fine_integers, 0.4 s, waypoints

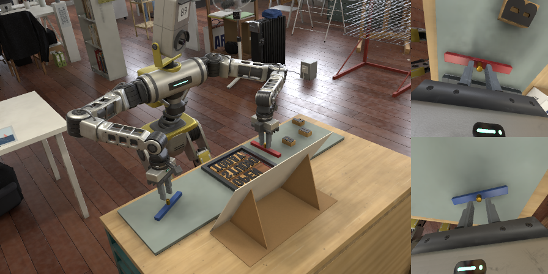R 446 -322 77, 0 0 -100, 40 -92 0, 27. L 430 178 48, 0 0 -100, 100 4 0, 27. Base. Camera 1405 -774 904, -71 48 -51, 60 79 -10
44638,-32215,7653,30720,6461,55,2665,42973,17788,4770,-21729,-22658,27,2666,0,0,0

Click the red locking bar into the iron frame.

44637,-32230,7652,30713,6451,51,2666,43065,17755,4158,-21744,-22678,8,2666,20,0,-4
